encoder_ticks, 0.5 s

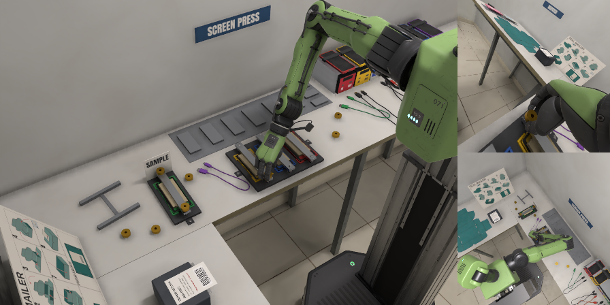R joints -56 72 114 -10 51, 275 -354 52, 7 -1 -100, 91 42 5, 21, tips 15 29 125, 24 65 126, 7 65 126, -10 40 66. Torso joints 791. Base. Camera 899 438 1128, -37 -61 -70, -85 52 -1
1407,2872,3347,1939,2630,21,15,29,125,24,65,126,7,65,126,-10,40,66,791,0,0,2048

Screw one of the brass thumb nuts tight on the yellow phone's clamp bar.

1406,2872,3348,1938,2630,3,19,62,111,21,46,118,5,50,118,-10,40,60,791,0,0,2048
